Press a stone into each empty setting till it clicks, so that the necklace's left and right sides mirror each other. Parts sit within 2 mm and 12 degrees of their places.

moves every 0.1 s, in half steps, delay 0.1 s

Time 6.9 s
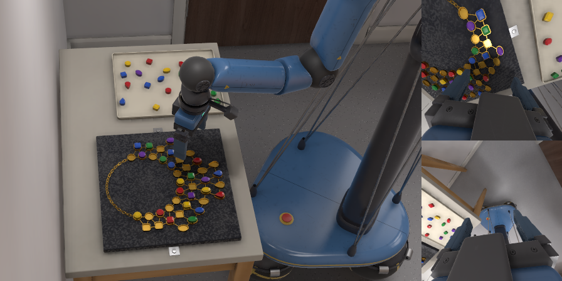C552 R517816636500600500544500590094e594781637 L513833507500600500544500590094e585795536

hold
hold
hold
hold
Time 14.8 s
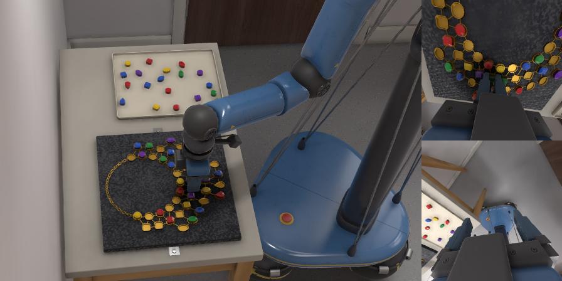C552 R518817636500600500544500590094e594782637 L516844483499600500486500599014e580795529

L500530500
hold
hold
hold
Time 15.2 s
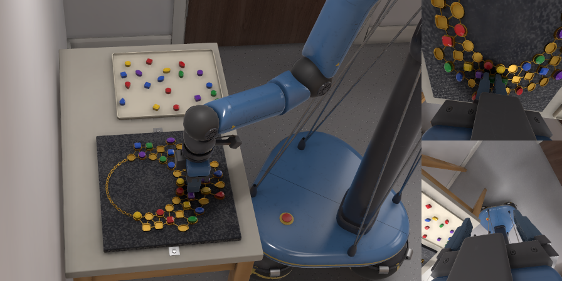C552 R518817636500600500544500590094e594782637 L516844483499600500486500599014e580795529

L501512501
L501502501501500499510
L501498501501500499505
hold
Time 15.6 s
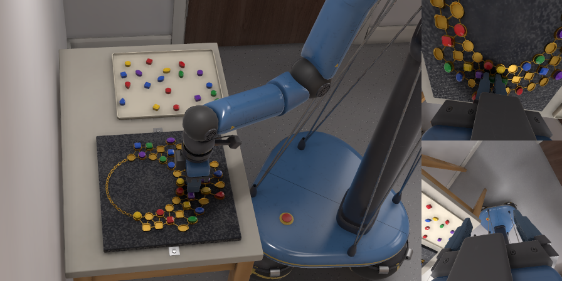C552 R517817635500600500544500590094e593782637 L516844483500600500486500599014e581795529

hold
hold
hold
L499498499
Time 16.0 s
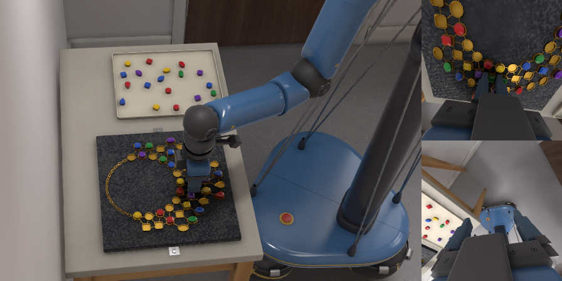C552 R517817636500600500544500590094e593782637 L516844483500600500486500599019e581795529

L499490499
L499480504
L494476519
L484480537500498500503
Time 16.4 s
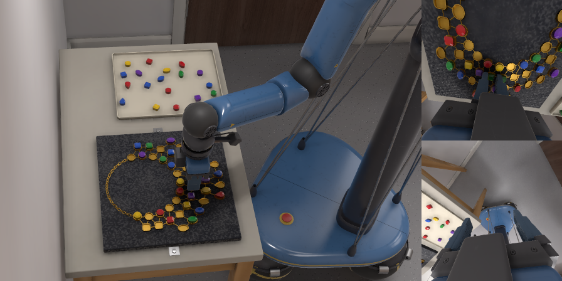C552 R517817636500600500544500590094e593782637 L515841484500600500486500599019e580795529

L472484559
L463488578
L459492588500498500500
L458496592
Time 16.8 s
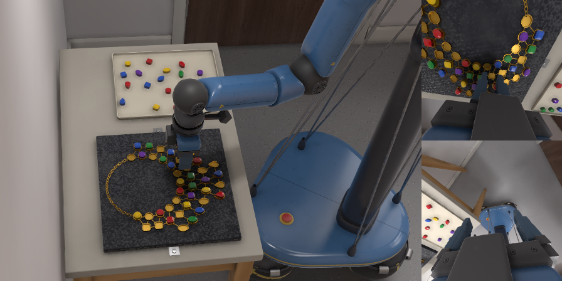C552 R517817636500600500544500590094e594782637 L509838498500600500485500599022e580795532

L457498594
L458500592500498500500
L458500592
L458500592501498501500
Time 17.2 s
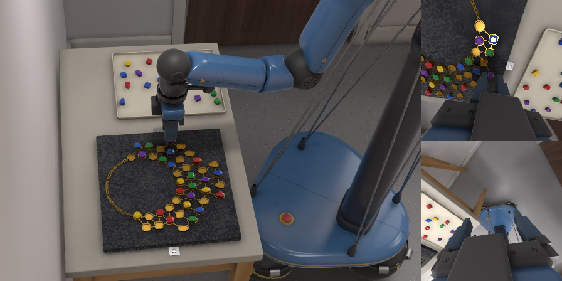C552 R517817636500600500544500590094e594782637 L499838521500600499483501599022e576794536

L458500592503498500500
L457498591503498500500
L455500592501498501500
L457500594501498501500
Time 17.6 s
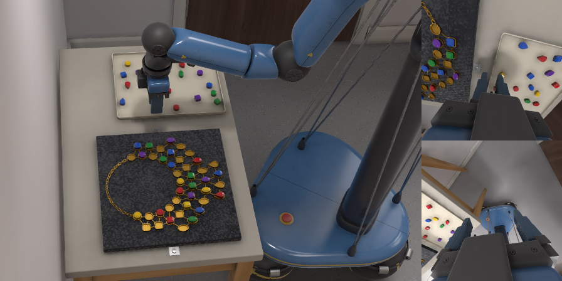C552 R517817636500600500544500590094e594782637 L489838542500600500482500598022e568792541

L458498592
L458498592500498500500
L458504592
L457508591501498501500
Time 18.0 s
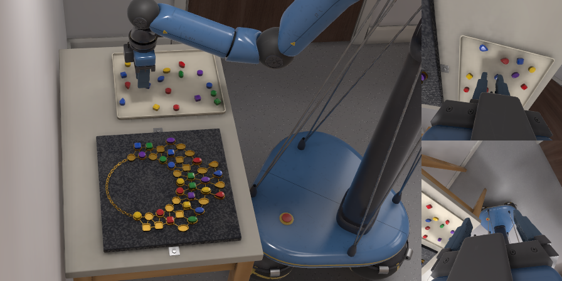C552 R517817636500600500544500590094e594782637 L480838562500600499480501598022e558788548

L459512585
L465514576501498501500
L474512558
L484508537
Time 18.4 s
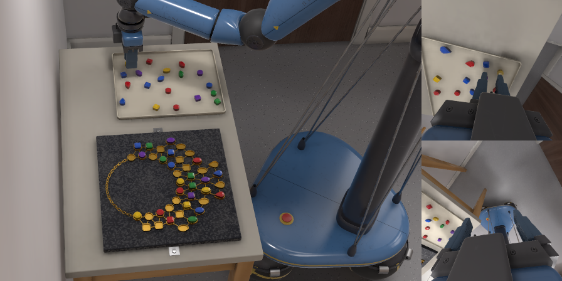C552 R517817636500600500544500590094e594782637 L472841579500600500479500598022e549782555

R501500499 L492506517
L499504504
L501502499
hold
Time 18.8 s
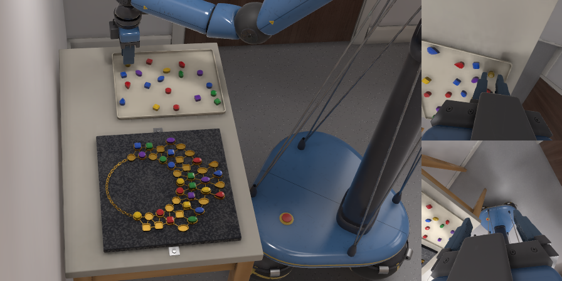C552 R517817636500600500544500590094e594782637 L471842581500600500479500598022e547781556

L500500500
hold
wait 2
L500506500
L500514500500498500500
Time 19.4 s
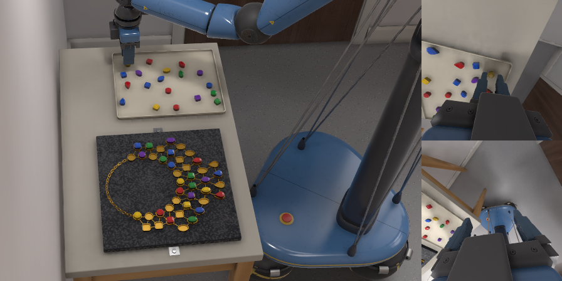C552 R517817636500600500544500590094e594782637 L471843581500600500479500598022e547781556

L500516500
L500514500
L501510499
L500506500
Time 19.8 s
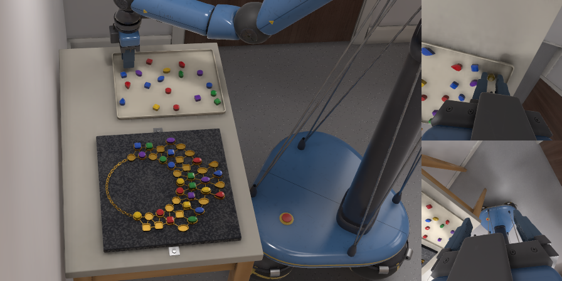C552 R517817636500600500544500590094e594782637 L471846581500600500478500598022e547781556

hold
hold
L501498499500500500478
hold
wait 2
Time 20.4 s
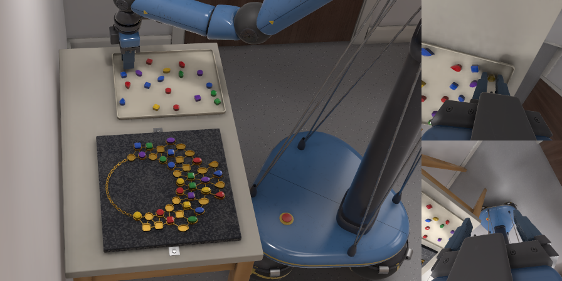C552 R517817636500600500544500590094e594782637 L471847581500600500478500598022e547781556

hold
hold
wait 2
L500486500
L501472499
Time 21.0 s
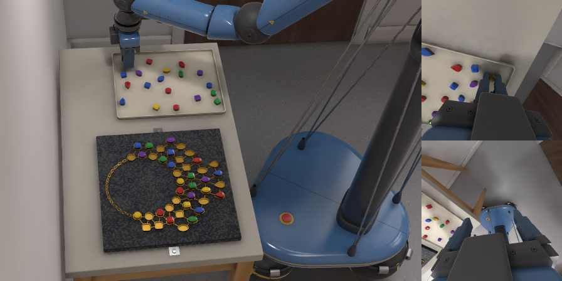C552 R517817636500600500544500590094e594782637 L471847581500600500478500598015e547781556

L502466483
L506464462500498500500
L506468438500494500500
L507476419499494499500
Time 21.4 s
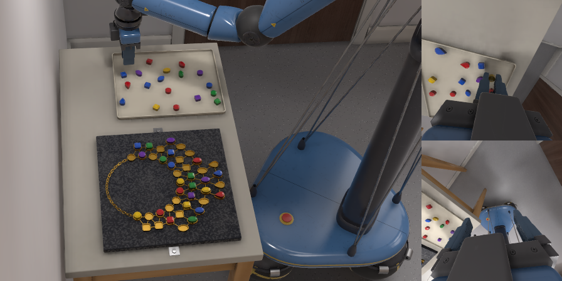C552 R517817636500600500544500590094e594782637 L472839575499600500477500597015e550783553

L509484408499494499500
L511492406500494500500
L511498406500494500500
L511500406499494499500
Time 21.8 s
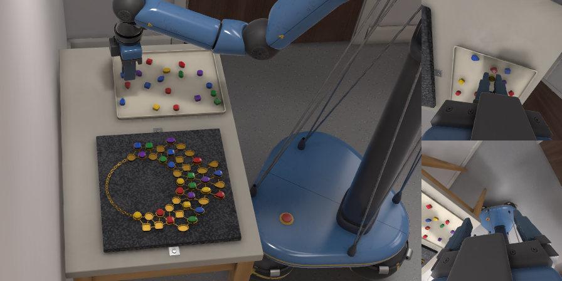C552 R517817636500600500544500590094e594782637 L474836555500600500472499596015e553786545

L511498406499494499500
L511498406500494500500
L509500405500492500500
L509502405499492499500
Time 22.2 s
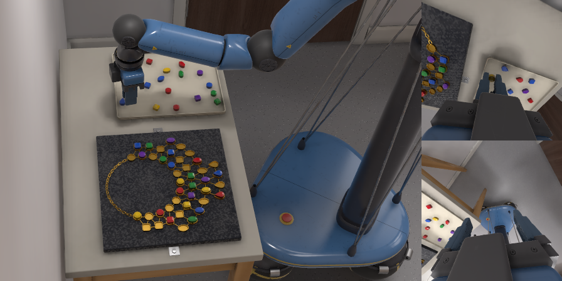C552 R517817636500600500544500590094e594782637 L476836537500600500468500595015e555787539

L509502405499494499500
L511502406499494501500
L511504412499494501500
L510506422500494500500
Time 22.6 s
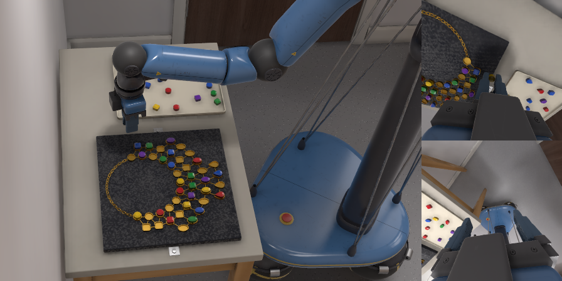C552 R517817636500600500544500590094e594782637 L478836513500600500463500593015e555786530

L506506440
L503504462
L501504482497498500500
hold
